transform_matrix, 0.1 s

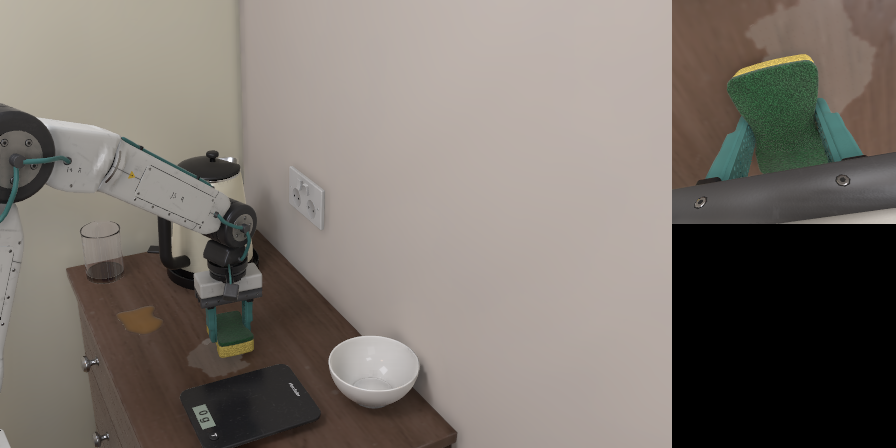R 726 109 29, 0 0 -100, -98 19 1, 52. Camera 231 -874 780, 54 72 -44, 81 -58 3
matrix: -0.192 -0.981 -0.005 0.726 -0.981 0.192 0.001 0.109 0.000 0.005 -1.000 0.029; gripper: 0.052

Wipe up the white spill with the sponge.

matrix: -0.193 -0.981 0.000 0.716 -0.981 0.193 0.001 0.121 -0.001 0.000 -1.000 0.048; gripper: 0.050
